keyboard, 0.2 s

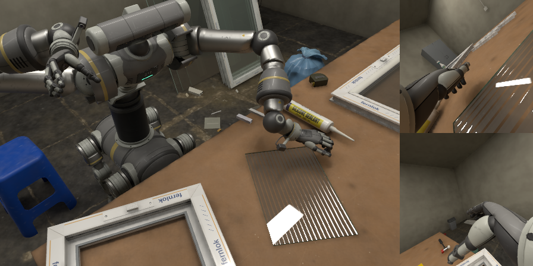R -285 360 597, 69 41 -59, -47 -37 -80, 81, tips 13 -10 103, 18 89 104, 3 90 105, -11 90 102, -24 88 86. L 357 800 772, 37 93 -5, -92 37 14, 0, tips 54 -80 67, 20 -67 89, 4 -71 93, -11 -66 89, -27 -58 77. Camera 1621, -4 66 75, 100 6 0

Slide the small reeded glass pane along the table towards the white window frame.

L> f20 w1
